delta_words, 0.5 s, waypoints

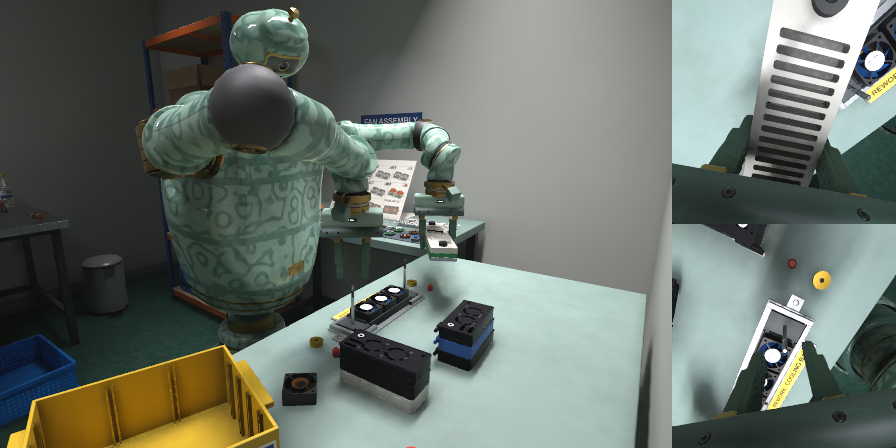R 28 251 692, 1 100 0, -100 1 3, 37. L 241 255 893, 0 100 -1, -99 0 13, 56. Base. Camera 1179, 0 22 98, 100 1 0

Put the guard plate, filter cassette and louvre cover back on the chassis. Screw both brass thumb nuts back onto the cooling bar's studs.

R left 32 down 5 near 48 ccw 50 L left 83 down 2 near 65 cw 19 close 14 B500500500
